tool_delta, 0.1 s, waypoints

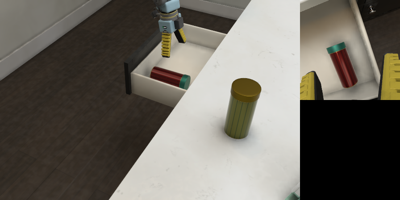R 91 738 1114, 17 98 -12, -55 0 -84, 92. Base. Camera 1677, 0 67 74, 100 0 0

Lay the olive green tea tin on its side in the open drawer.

R552535469497526509500 B500499500
